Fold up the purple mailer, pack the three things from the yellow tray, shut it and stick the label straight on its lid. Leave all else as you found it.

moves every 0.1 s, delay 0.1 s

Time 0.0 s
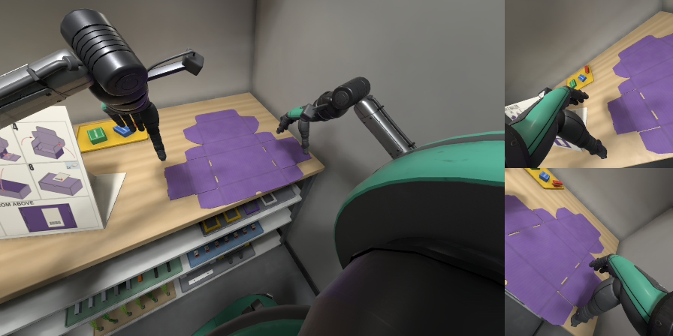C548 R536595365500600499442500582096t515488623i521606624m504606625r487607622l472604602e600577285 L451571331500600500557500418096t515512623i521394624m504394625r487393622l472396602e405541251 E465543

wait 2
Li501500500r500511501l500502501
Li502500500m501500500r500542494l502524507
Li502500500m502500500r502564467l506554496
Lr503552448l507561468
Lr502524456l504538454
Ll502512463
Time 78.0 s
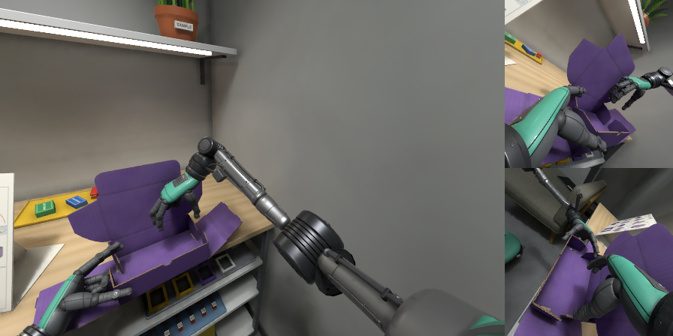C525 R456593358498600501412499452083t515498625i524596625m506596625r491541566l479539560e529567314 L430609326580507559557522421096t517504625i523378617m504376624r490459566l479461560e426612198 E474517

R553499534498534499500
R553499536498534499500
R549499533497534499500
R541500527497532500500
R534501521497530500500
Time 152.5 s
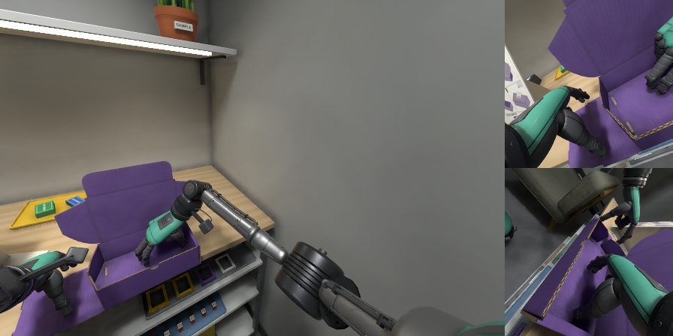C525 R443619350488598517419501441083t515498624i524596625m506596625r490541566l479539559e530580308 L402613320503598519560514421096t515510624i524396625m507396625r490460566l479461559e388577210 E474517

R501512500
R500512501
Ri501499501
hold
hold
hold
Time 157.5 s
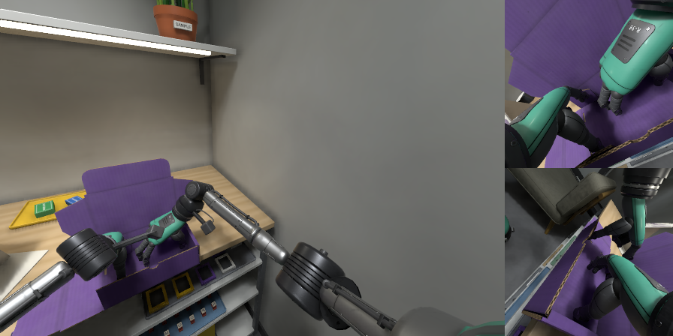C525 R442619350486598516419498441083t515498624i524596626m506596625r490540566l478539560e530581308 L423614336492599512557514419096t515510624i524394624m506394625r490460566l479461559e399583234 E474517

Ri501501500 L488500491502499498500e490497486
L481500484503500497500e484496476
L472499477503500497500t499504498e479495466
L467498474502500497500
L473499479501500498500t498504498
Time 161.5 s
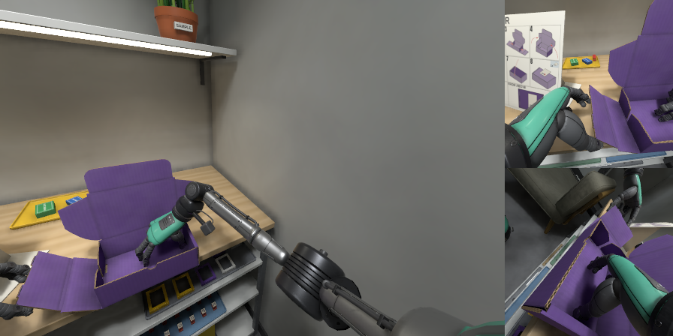C525 R442620351486598516419498441084t515498625i524597626m506596625r490540566l478539560e530581308 L393603312538582543570505428073t514498624i524410626m506409625r490460566l479461560e382562187 E474517

Ri504498500 L506498508
hold
Ri502495500
Ri501495500 Lt501500500
Ri501494500 Lt501501500i500500499
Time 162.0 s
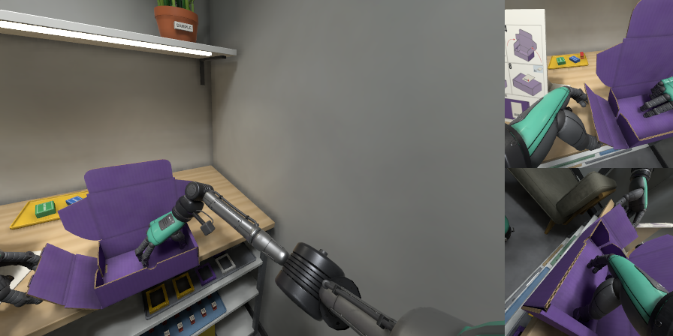C525 R442620351486598516419498441085t515497624i526599625m506596625r490540566l478539560e530581308 L396601315545582537563500422070t515495624i524409626m506409625r490460566l479461560e382564193 E474517

Rt500501501i500494501 L501501501
Ri500493502 Lt501502500
Ri500493502 L501500501
Ri500492502 Lt501502500
Lt501502500
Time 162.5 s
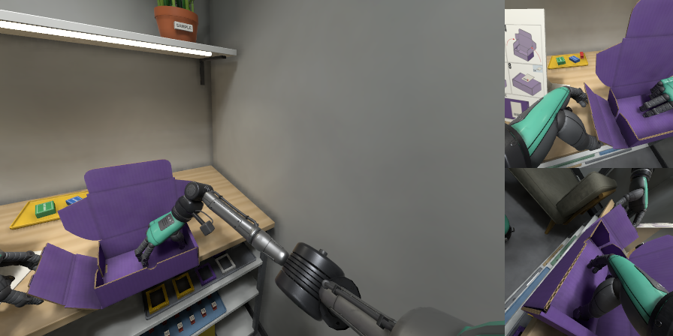C525 R442620350486598516420498441085t515497625i525598625m506596625r490540566l478539560e530581308 L397601315545582537563500422071t515495624i523409625m506409625r490460566l479461560e382564193 E474517

Ri499491501 Lt500503500
L500499502499503501500t500496500i500507501m500505500
Rt501501500i499491502 L500494504498511504500m500510500
Ri499490502 L500490506497517506500t500490500m500505500
Rt501502500 L502489508496520507500t500496500i501505500m500505500
L503490509496520507500t500496500i501504500m500503500e499499521
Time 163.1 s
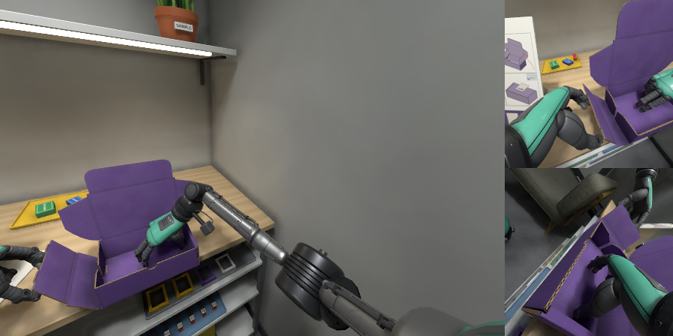C525 R442620350486598516420498440084t515497625i524598625m506596625r490540566l478539560e530581308 L397599316545585528551501414061t515492624i523415626m506417625r490460566l479461560e381564196 E474517

Ri499489501 L504491509497520507500t500498500i500501500m500502500
L506492509497520508500t500484498i500507499m500508498r500500498l500500498
Rt501502500 L509494510498522511500t501472495i499513498m500513497r500500497
Ri499489502 L513495510499523514500t500502500i501501500m500499500r500500501l500501500
L516496510500523514500i501495501r500500502l500500501
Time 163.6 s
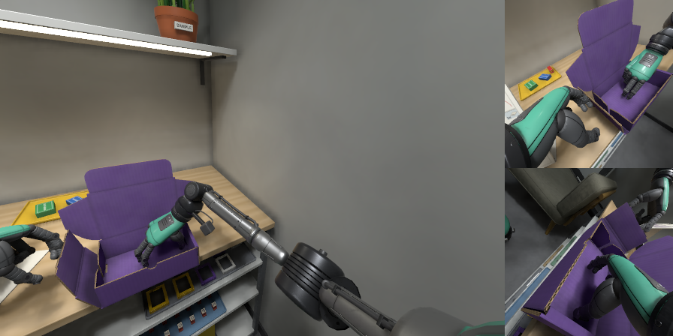C525 R442620350486598516420498440084t515498624i524597625m506596625r490540566l478539560e530581308 L400594319538592506514501401035t516475623i523424625m506425624r490460564l478460558e382565209 E474517

L516497510500522514500t499517502i501491501m500492502
Ri500488501 L515498510501522512500i501495501
Rt501500500 L513500510502522510500i501497500
L511503509502521509500
L510505509503520508500
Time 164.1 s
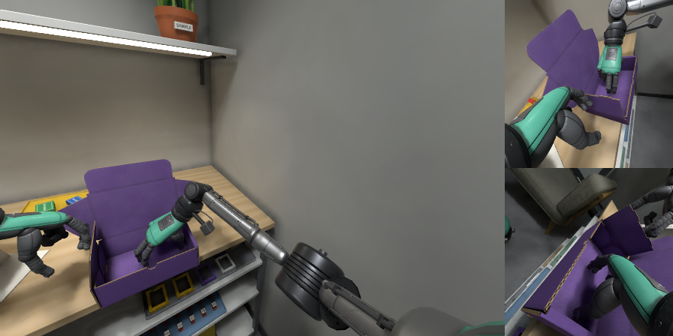C525 R442620350486598516420498440083t515498624i524597625m506596625r490540566l478539560e530581308 L407593323515599497472501404053t515487624i524418626m506419625r490460566l478461559e384565221 E474517

Rt501500501 L510506510503520507500
Ri499488502 L509507510503521506500
L508509509503520506500
L508510508503518505500
L507512508503517504500
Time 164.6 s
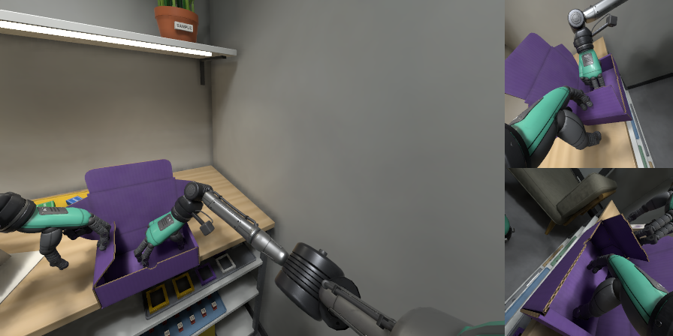C525 R442620350486598516420498440083t515498625i524596626m506596625r490540566l478539560e530581308 L411595328501600500438501422052t515487624i524420625m506419625r490460566l478461559e388566230 E474517

L506514508503517504500
L505516507503517503500e506502510
Rt501500499i499488501 L504515506503514502500e505501508
L502509504501507502500i500498500
L500504502500502501500
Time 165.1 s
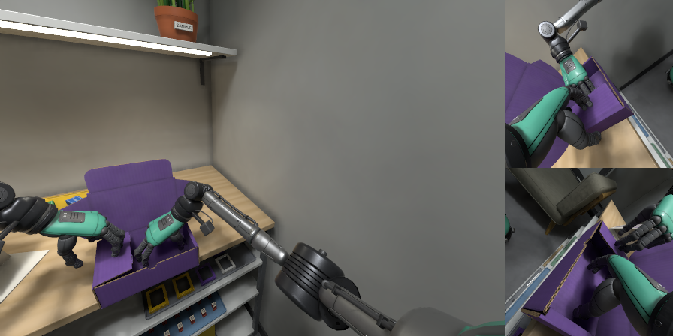C525 R442620350486598516420498440083t515498625i524596626m506596625r490540566l478539560e530581308 L415602332496600507417501444052t515487624i524420625m506419625r490460566l478461559e392567235 E474517

hold
Rt500499500i499488501
Lt500498500i500501500m500502500
L502506502t500495500i500505500m500505500
L504512503m500505500
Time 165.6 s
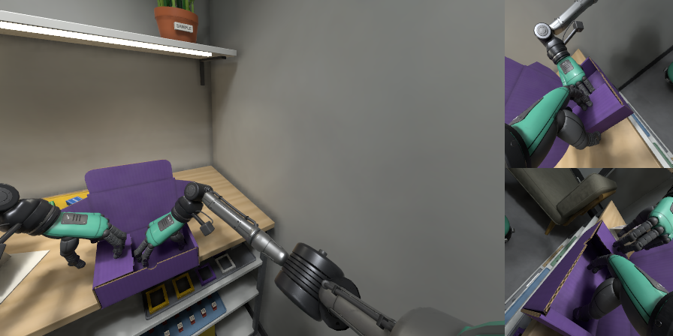C525 R442620350486598516420498440083t515498624i523596625m506596625r490540566l478539560e530581309 L415603332495600508416500446051t515486624i524419625m506420625r490460566l478461559e392567236 E474517

L504515503t500495500i500505500m500505500
Ri500488500 L501515503t500496500i500505500m500505500
L499514501t500496500i500504500m500505500
Rt499500500 L498514500t500497500i500504500m500505500
Ri500489501 L497512500500500500500t500496500i500504500m500499500
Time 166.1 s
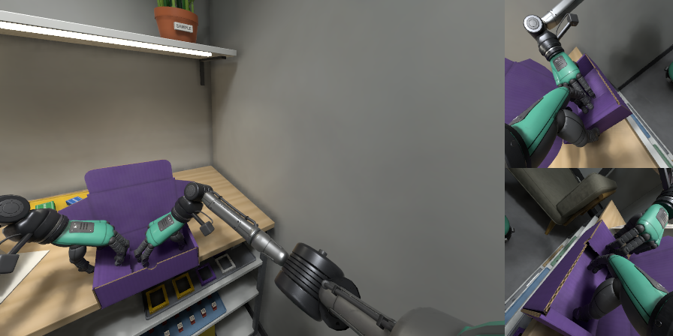C525 R442620350486598516420498440083t515497624i523594625m506596625r490540566l478539560e530581308 L416609332495600508416500446036t515479624i523428625m506429625r490460566l478461559e393570236 E474517

L496510500500500499500t500496500i500504500
Ri500492501 L495508499501500498500t500496500i500499500
Ri500492502 L495507498502500497500t500496500
Ri501493502 L495505499502501496500t500496500
L495504499502501496500t500496500i500499500
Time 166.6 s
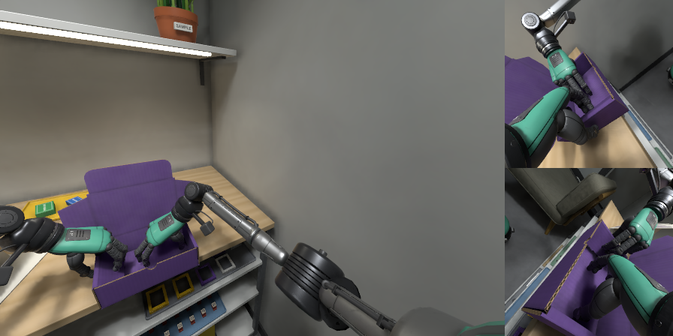C525 R442620350485598516420498440082t515497624i523593625m506596625r490540566l478539560e530581308 L415613331499599510416505446031t515474624i523428625m506427625r490460566l478461559e393572234 E474517

Ri501494501 L495503499502500496500t500496500i500499500
Ri501495501 L495502499503500496500t500496500
L496500499503500496500
Ri501496501 L496499499502500497500t500497500i500499500m500500501
L496498500501500497500t500497500
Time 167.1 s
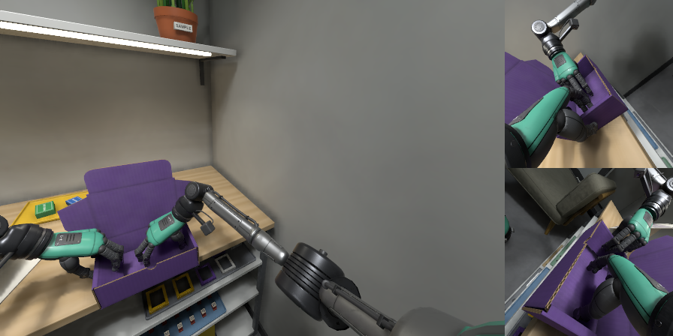C525 R442620350485598516420497440082t515497624i524593626m506596625r490540566l478539560e530581308 L414613331507599515416514447029t515469624i524425625m506425625r490460566l478461559e392574231 E474517

L497498500501501498500t500497500m500501500
Ri501496500 L498499500501501499500t499499500i500501500
Ri500497500 L498499500t500491497i499506500m500508498r500500499l501500499
Lt502478491i499513498m499514495r500500497l501500498
Lt502480492i499512498l501500497
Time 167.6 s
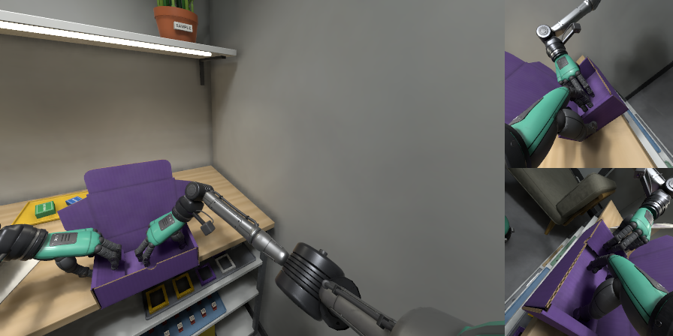C525 R442620350485598516420498440083t515497624i524594626m506596625r490540566l478539560e530581308 L413612330510598517416517448026t515466624i523424626m506425626r490459566l479461559e392575230 E474517

Ri501498500 Lt502480493i499510498m500511497r500500497
Lt502481492i499507498r500500497l500500498
Ri501499500 Lt502481492i499507498m500507498l500500498
Ri500500501 L501498502501500498500t503480491i500507498m499508497r500500497l500500498
L501498502503500495500t503479491i500508498m499509497l500499498
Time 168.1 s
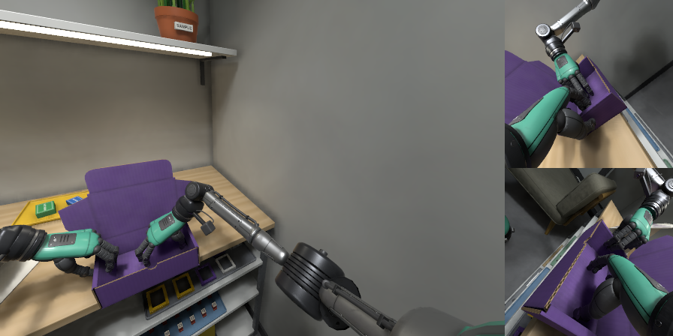C525 R442620350486598516420498440083t515497624i524594625m506596625r490540566l478539560e530581308 L413613330509598517416517448013t515460622i523432624m506433624r491460561l479460555e392575230 E474517

Ri500500501 L500499501505501492500t503478490m500510497r499499498l500499498
Ri501501500 L500499501506501490500t503476489i499509498r499499498
Ri501501500 L500500502505501492500t503475489i499509498m500511497l500499498
L501500502503501495500t503474488i499510498m499512496r500499498
Ri501501500 L502499502i499511497m499513495
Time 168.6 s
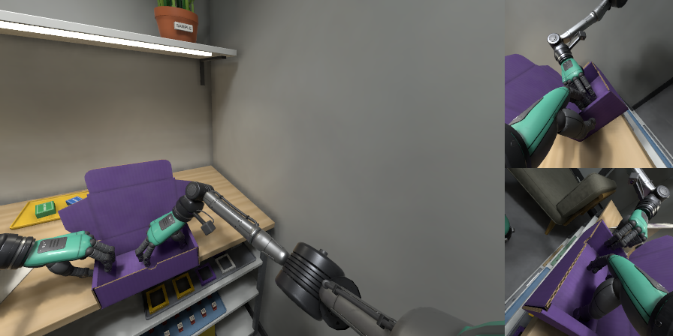C525 R443620351486598516420498440083t515497624i524594626m506596625r490540566l478539560e530581309 L412613330522595524419531451012t516460623i523432625m507433625r490459558l478459552e393578228 E474517

Ri501502500 Lt503473487i498512496m499513494r500499499
Lt504473486i498513496m499514494r500499499
L502499502501500499500t504472486
Ri501502500 L502499502503500496500
Ri501503500 L501498502505501492500
L501497502506501491500
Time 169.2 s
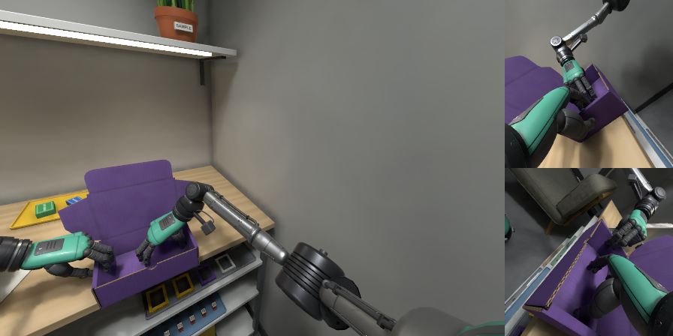C525 R443620351486598516420498440083t515497624i524595626m506596625r490540566l478539560e530581308 L412613330526593526420536452012t515460623i523433625m505433625r490457557l478459552e393579227 E474517

L501497502505501492500
hold
hold
Rt501501500 L504497503498499504500
L505497504494499510500t502479491i499509497m500510495r500499499l500499499e493488503
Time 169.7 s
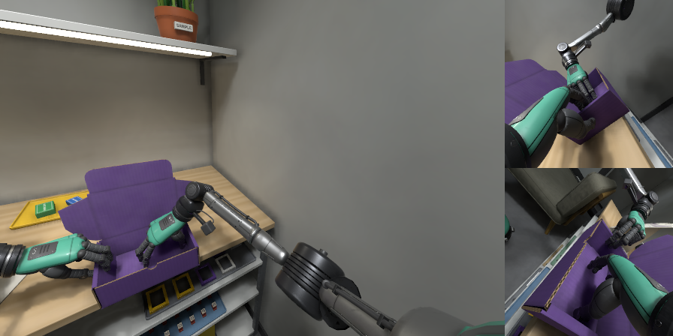C525 R443620351486598516420498440085t514497624i524598626m506596625r490540566l478539560e530581308 L412613330532590530422543454012t515459623i523432625m505433625r490457557l478459552e394581226 E474517

Ri501498499 L506499504492499513500t501487495i500505499m501506497
L506500505492499513500t501491497i500502499m501504498
L506502504491498513500t501493498i501500500m501501499
Ri501497501 L506503504491498513500t500495498i500498500m500499500
L506505504491499513500t500496499
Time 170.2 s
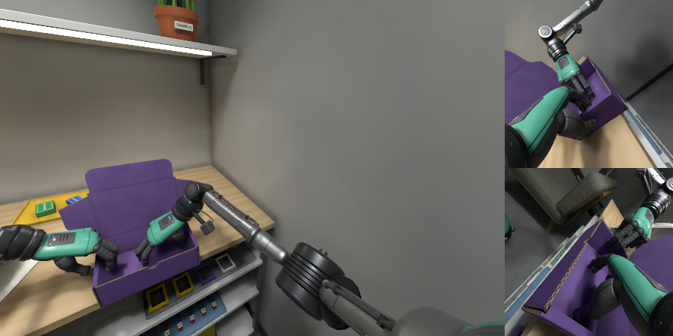C525 R442620351486598516420499441085t515497624i523598624m506596625r490540566l478539560e530581309 L413612330508598516417516447014t515462624i523433624m506434624r490457556l478458551e392574230 E474517

Rt501500501 L505505504491499514500t500497499i500498500m500498501r500501501l501501501
Ri501496501 L505505505491499514500r500501502l501501502
L505505504492499513500t501497499i500498500
Ri502495501 L503504503495499508500r500501502l500501502
Lt501496499r500501502l500501502
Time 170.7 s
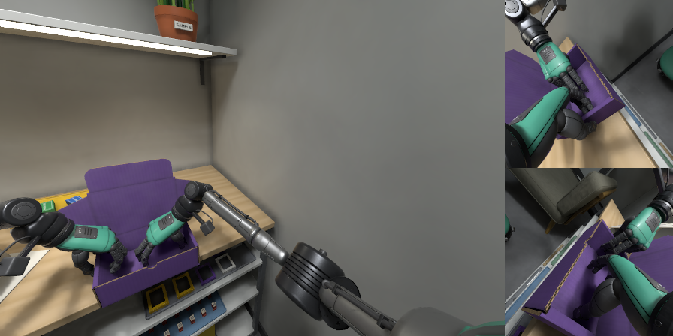C525 R442620350486598517420499441084t515498625i523598625m506596625r490540566l478539560e530581309 L414613331484599501417488445021t514466624i523430624m506431625r490458558l479459552e393569237 E474517

Ri502495502 Li500500501r500501502l500501502
Ri502494502 L501503502499500500500r500500502
Ll501500501
Lr500500501l501500501
Rt500500499 L500503501t501492498i500501500m500501500r500501501l500500501
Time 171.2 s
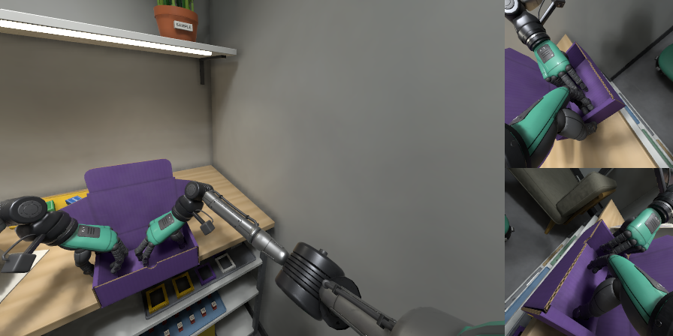C525 R442619350486598516420498441084t515497625i524597626m506596625r490540566l478539560e530581308 L414613331483599500418486445022t515467625i523429625m506431625r490459561l479460555e394568238 E474517

L499503500t502481494i500506499m500505499
Ri502493500 Lt504470487i499512497m499511497r500500499l500500499
L499502500t505465483i499515495m499515495r500499497l500499498
L498502500
Lr500499497l500499498
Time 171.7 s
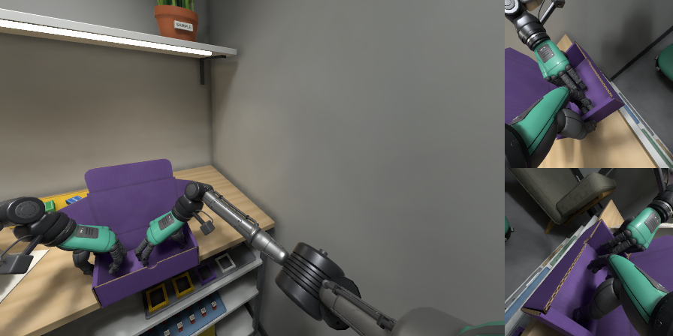C525 R442619350486598516419498441085t515497624i524597625m506596625r490540566l478539560e530581308 L414613331484599500417486445016t515463624i524432625m506431625r490459559l478459554e394568238 E474517

Rt500501501 Lt505468484l500499498
Ri501493502 Lr499499498
Ri501492502
hold
L502501502502500496500
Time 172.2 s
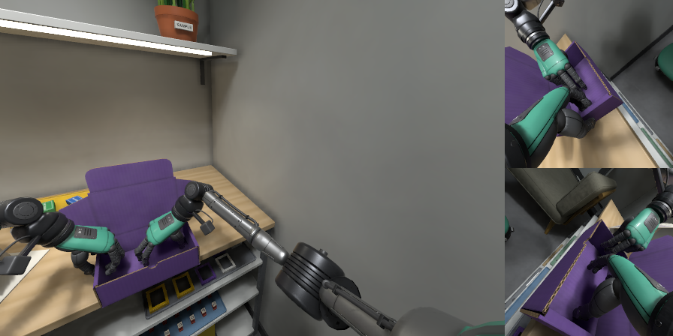C525 R442619350486598516420498441083t515498625i524595626m506596625r490540566l478539560e530581309 L413614330483599500418486445006t515457622i523436623m506436624r490457557l478458552e393568237 E474517

L502500501506501490500i498510497m500510496r500499499l500500499
Ri502496501 L500499500509502486500
L499498500510502484500t505475487
L500498501508501487500m499510496
Ri501497500 L501498501t505474486
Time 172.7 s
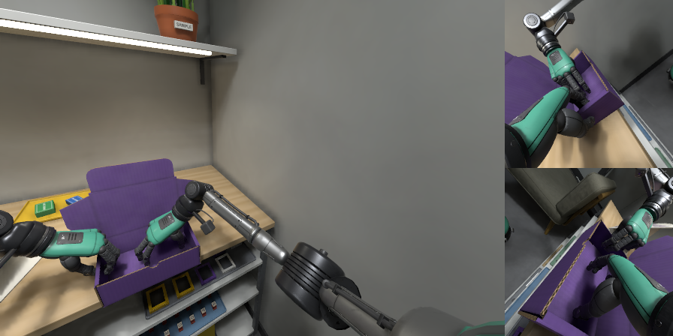C525 R442619350485598516420498441082t515498625i524594626m506596625r490540566l478539560e531581308 L413614330503599513416510447004t515456622i522437624m507437624r490456556l478458551e392573232 E474517

hold
Ri501498500 L502498502501500499500
hold
hold
L503500502502500495500t504481491i500506498m500507497
Ri501499500 L503501503504500493500t503486494i500503499m500504498
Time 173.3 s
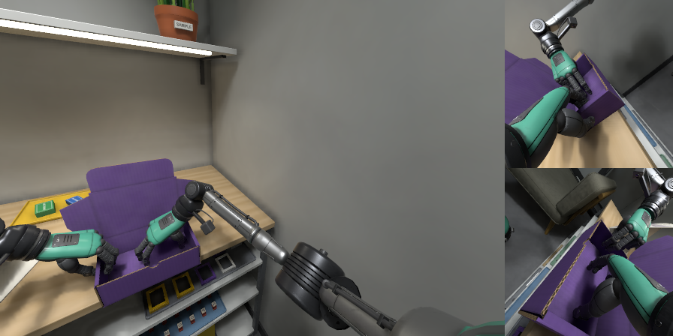C525 R442619350485598516420498441082t515498625i524594625m506596625r490540566l478539560e531581308 L413614330506599515416513447004t515456622i522437624m506437624r490456557l478458551e392574230 E474517

L503505503503500494500t502490496i500501500m500502499
L503508503t502492497i500499500m500500499e501502499
Ri501500501 L503510502t502494498m500499500
Ri502500501 L503511502t501495499i500499500
L503512502t501496499i500498501
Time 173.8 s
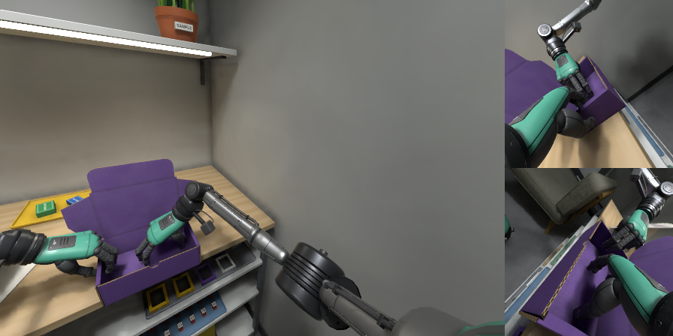C525 R442619351486598516420498441082t515498625i523594625m506596625r490540566l478539560e530581309 L413614331512597519417521448006t515457622i523436624m506436624r490456557l478458551e392575230 E474517

Ri502501500
Lt500495499l501500500
Lt500496499i500499500
Ri503501500
hold
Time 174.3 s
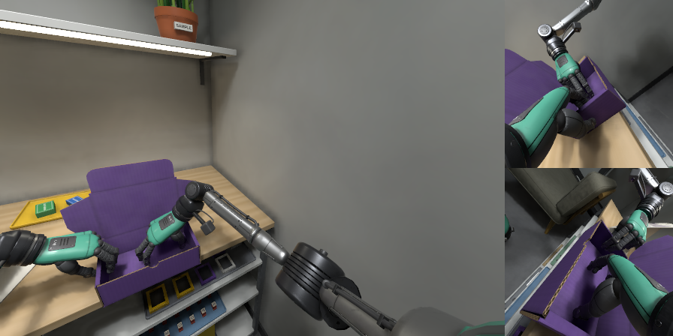C525 R442619351486598516419498441083t515498625i523595626m506596625r490540566l478539560e530581309 L413614331512597520417521448010t515460623i523434625m506436624r490456556l478458551e392576229 E474517

Lr500501501l500500501
Ri503501500
hold
hold
Ri503502500
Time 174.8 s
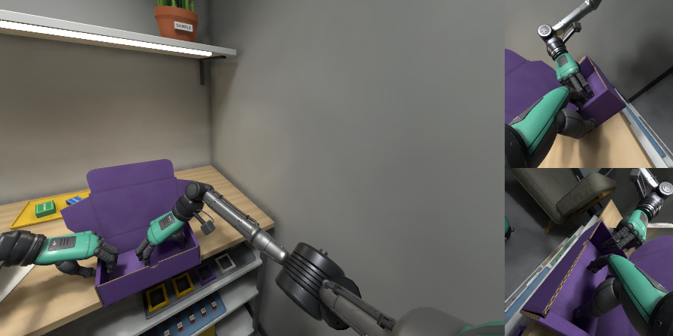C525 R442619351486598516419498441083t515498625i523595626m506596625r490540566l478539560e530581309 L413614331512597520417522448010t515460623i523433625m506436624r490457556l478458551e392576229 E474517

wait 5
Ri503502499
hold
hold
hold
Lt500496499
Rt500500499i504502500
hold
Ll501501501
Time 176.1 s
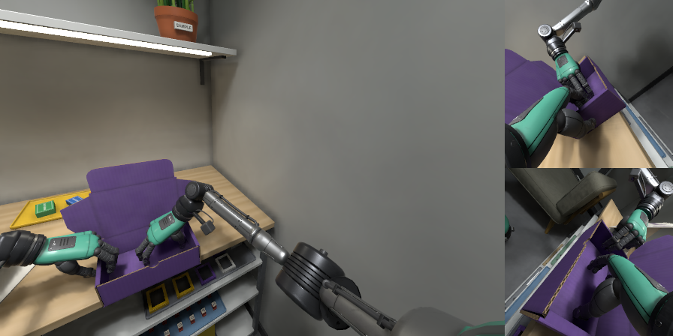C525 R442619351486598517419498441083t515498625i524596625m506596625r490540566l478539560e530581309 L413614331513597520417522448011t515460624i523433625m506436624r490457556l478458551e392576229 E474517

Li500499500r500500501
hold
Ri503502500
Rt500500501i503502501
hold
